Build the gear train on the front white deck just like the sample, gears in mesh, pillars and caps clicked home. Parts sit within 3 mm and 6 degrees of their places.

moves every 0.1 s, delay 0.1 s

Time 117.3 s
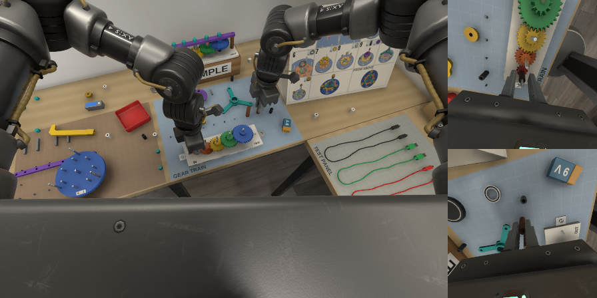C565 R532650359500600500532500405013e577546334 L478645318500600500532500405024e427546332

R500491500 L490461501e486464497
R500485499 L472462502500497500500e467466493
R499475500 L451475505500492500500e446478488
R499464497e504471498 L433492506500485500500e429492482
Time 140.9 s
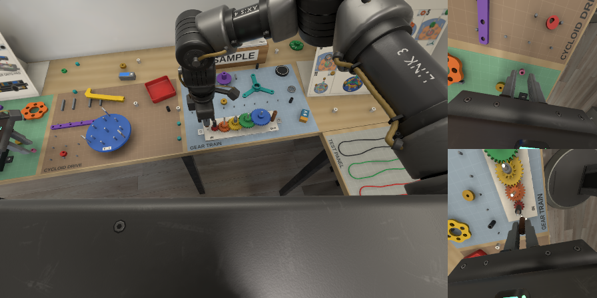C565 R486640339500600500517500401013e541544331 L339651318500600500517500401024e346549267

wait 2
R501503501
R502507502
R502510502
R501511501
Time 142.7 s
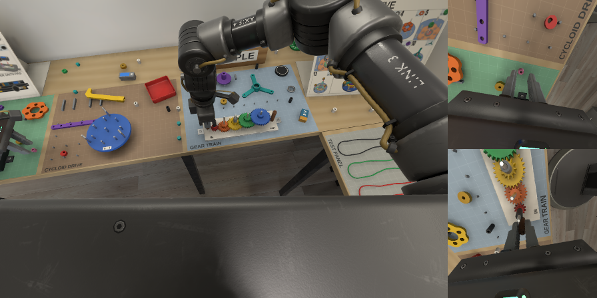C565 R486646341500600501517501401013e540548332 L339651319500600501517501402024e346549268

L499508502
R500518500 L499514503
R500515500 L499516503
R500511500 L499513504
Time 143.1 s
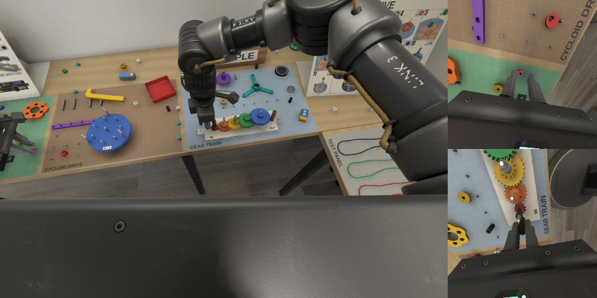C565 R486646341500600501517501401013e540548332 L338654319500600500517500402024e346550269

R500508499 L500508503
R500506499 L500505502
hold
hold
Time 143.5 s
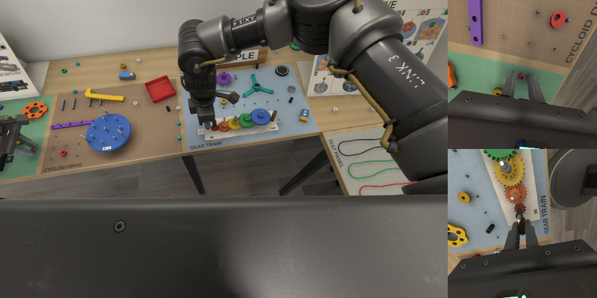C565 R486645340500600501517501401013e540548331 L339656319500600500517500402024e347551269

hold
hold
hold
L499501501
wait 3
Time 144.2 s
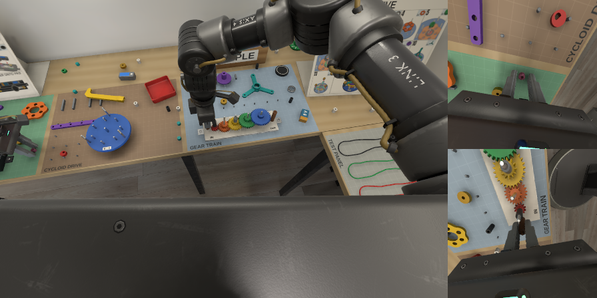C565 R486646340500600501517501401013e540548332 L338657319500600500517500402024e347551269

R500503500
R500500500
R500494500 L500500501
R500489499499500500500
R501487499
R501490499
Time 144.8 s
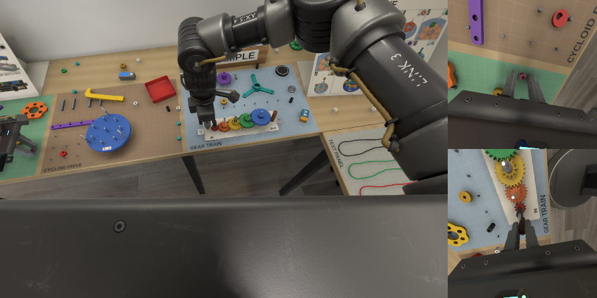C565 R486644339500600500517500401013e540546331 L338657318500600500517500402024e347551269

R501494500
R500496500
hold
hold
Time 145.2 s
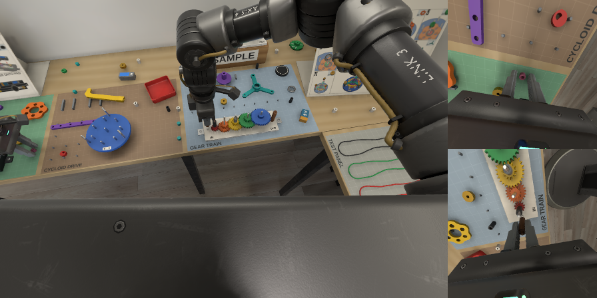C565 R487641339500600500517500401013e541544331 L338657319500600500517500402024e347551269

hold
R500503500
R500507500
R500510500
